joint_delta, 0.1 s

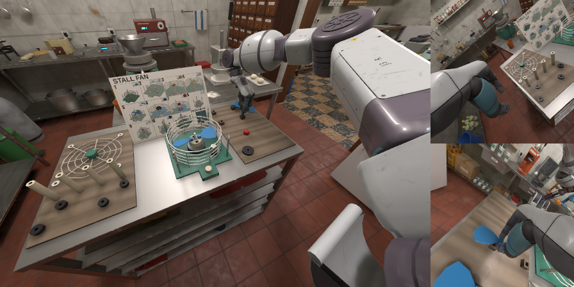R joints 137 48 -129 59 -59 109 11, 730 -557 75, 0 1 -100, -99 11 0, 1, tips 21 42 153, 24 73 155, 9 53 81. L joints 90 85 -35 116 93 -74 9, 620 438 284, 1 -1 -100, -93 38 -1, 18, tips 21 -31 153, 23 -84 155, 9 -54 93. Torso joints 364. Base. Head -33 45. Camera 226 -45 497, 60 -39 -70, -54 -84 0

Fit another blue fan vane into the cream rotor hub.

R535497489557484507489499t502512496i502488496m500501498 L500500500499501500499501t500500500i500500500m500500500 B500500500
